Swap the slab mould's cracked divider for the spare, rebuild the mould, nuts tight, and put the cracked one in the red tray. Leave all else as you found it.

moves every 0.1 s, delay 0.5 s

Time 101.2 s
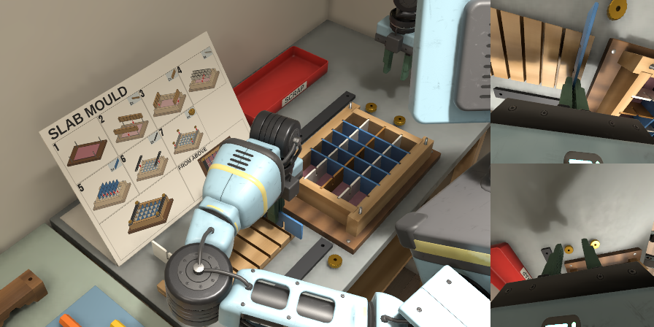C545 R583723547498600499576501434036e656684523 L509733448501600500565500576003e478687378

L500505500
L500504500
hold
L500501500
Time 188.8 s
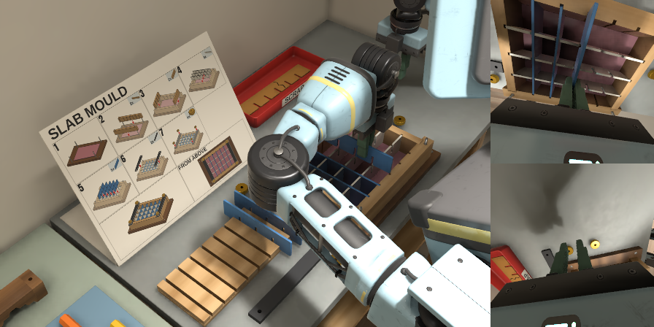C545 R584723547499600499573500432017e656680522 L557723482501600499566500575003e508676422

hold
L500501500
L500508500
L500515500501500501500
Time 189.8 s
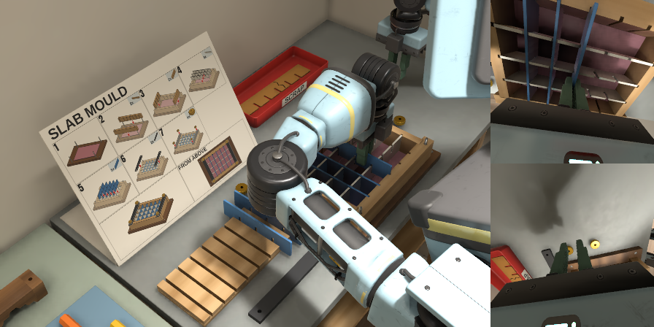C545 R584723547499600499573500432017e656680522 L557729482500600500566500575003e508679422

hold
L500504500500500501514
hold
hold
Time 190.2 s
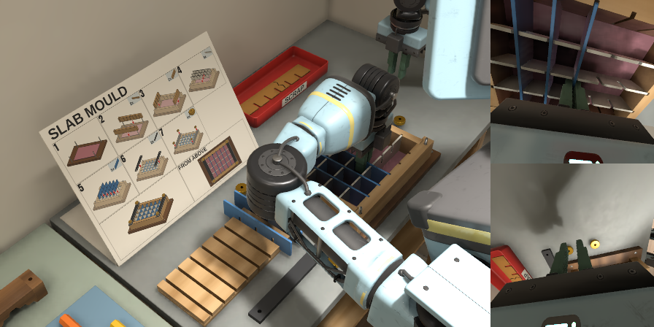C545 R584723547499600499573500432017e656680522 L557734482500600501566500575003e508681422

hold
L500498500
L500495500
L500490500
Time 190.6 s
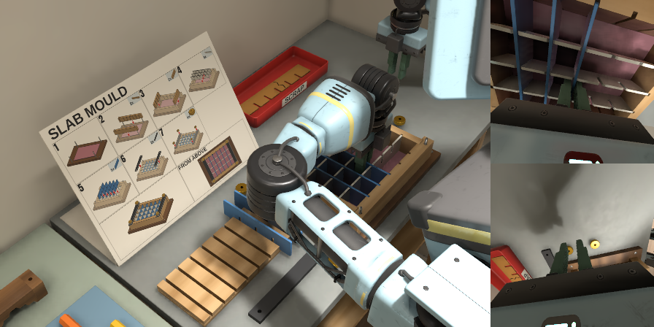C545 R584723547499600499573500432017e656680522 L557735482500600500566500575015e508681422

L500482500
L499475499
L494469496
L487468491
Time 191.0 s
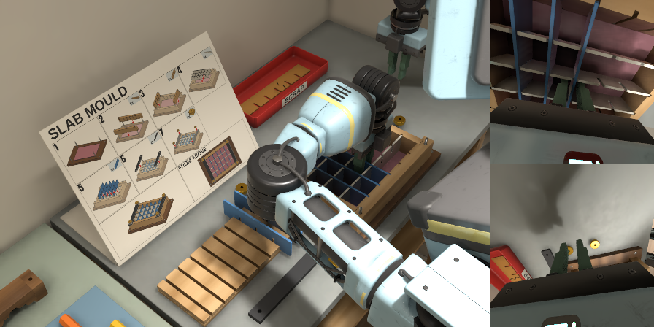C545 R584723547499600499573500432017e656680522 L557735482499600500566500575017e508681422

L475479481
L464493473
L459500469
L460501469
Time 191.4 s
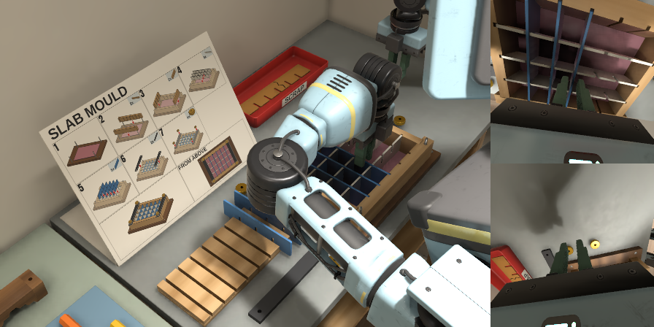C545 R584723547499600499573500432017e656680522 L557728482499600500566500575017e508677422

L460500469
L460500469e476501460
L460500469e478499457
L460500469499499499500
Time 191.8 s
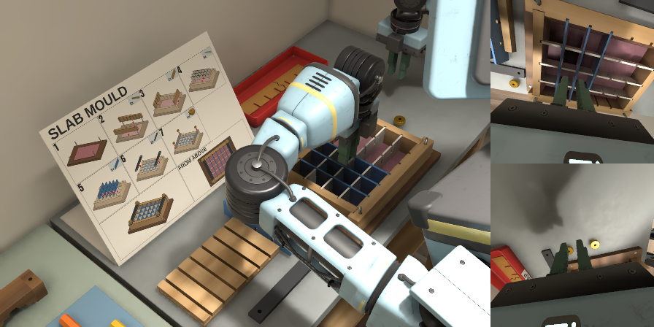C545 R584723547499600499573500432017e656680522 L544719473499600501566500575017e499673413

L459500469
L460502470
L466511474
L474520480
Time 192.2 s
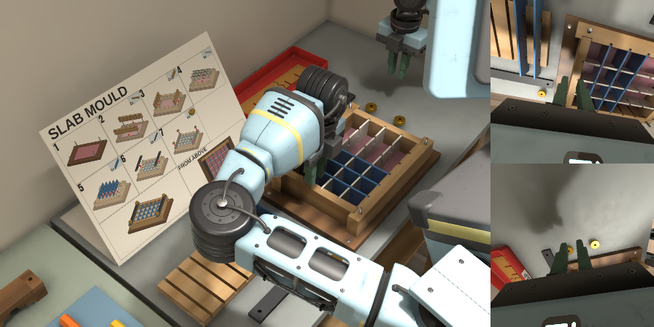C545 R584722547499600499573500432017e656680522 L526719459499600501566500575017e487675396

L485523489
L495520496
L500512500
hold
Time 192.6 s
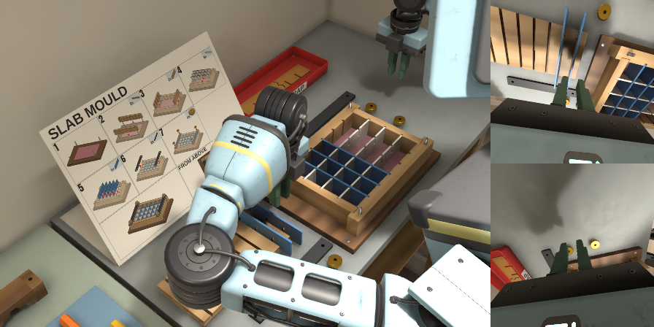C545 R584723547499600499573500432017e656680522 L509720446500600500565500576017e480676378

hold
L500500500
hold
hold
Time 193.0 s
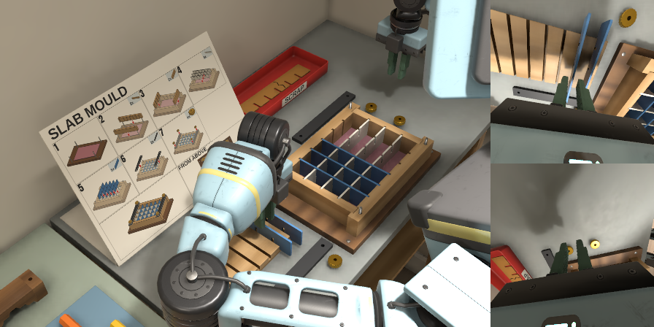C545 R584723547499600499573500432017e656680522 L503728442500600500565500576017e478681369

hold
L500509500
L500518500
L500522500
L500519500
L500511500
L500504500
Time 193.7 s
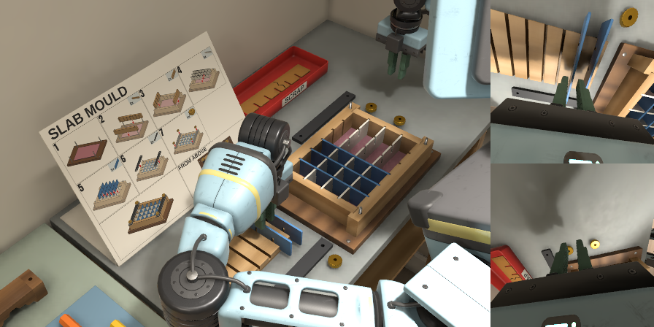C545 R584723547499600499573500432017e656680522 L503729442500600500565500576017e478682370

hold
hold
L500500500500500500483
hold
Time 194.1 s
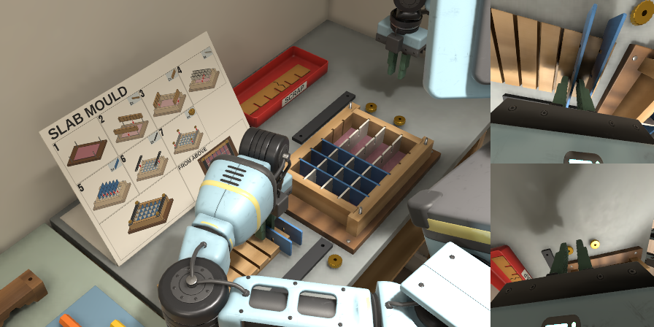C545 R584723547499600499573500432017e656680522 L503737442500600500565500576017e478686369

hold
hold
L500499500
L500497500e499495498
L500493500
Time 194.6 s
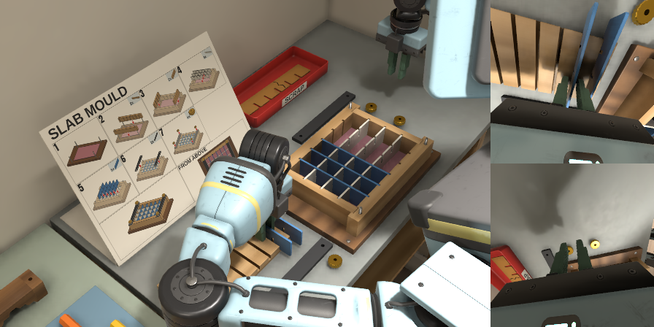C545 R584723547499600499573500432017e656680522 L503738442500600500565500576017e478686369

L500485500
L500478500
L500474500
L500473500
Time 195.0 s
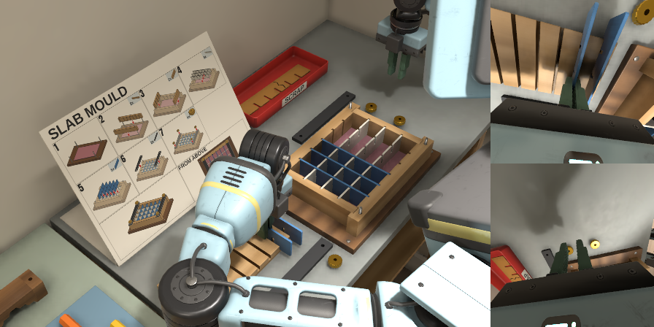C545 R584723547499600499573500432017e656680522 L503738442500600500565500576003e478686369

L500478500
L500484500
L500492500
hold
